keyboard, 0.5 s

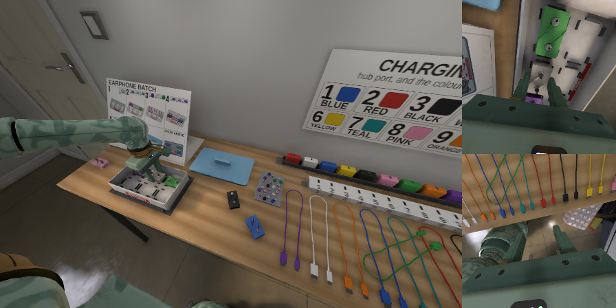R 476 328 -54, 1 100 1, 94 0 -34, 56. L -289 470 364, -1 100 0, -34 0 -94, 35. Base. Camera 1259, 0 70 71, 100 0 0

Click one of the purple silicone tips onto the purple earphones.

L> a1 r2 z15
